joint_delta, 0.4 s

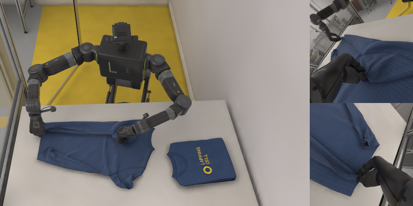R joints 87 51 -65 77 77 -90 7, 565 -354 837, -41 -11 -90, 87 24 -43, 0, tips 15 40 124, 21 54 126, 5 50 125, -13 47 122, -28 49 110. L joints 90 39 -73 84 111 -78 -61, 530 122 847, 4 -1 -100, 21 98 0, 0, tips 15 -38 125, 21 -50 126, 2 -48 125, -12 -47 122, -28 -49 109. Torso joints 173. Base. Camera 1601 350 2465, -65 -5 -76, -16 98 8

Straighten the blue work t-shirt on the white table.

R502480493470494495491500t504533483i498478490m500491495r500500500l500500500 L485494501480489513472500t505462481i497521489m503509494r500500500l500499500 B500500500
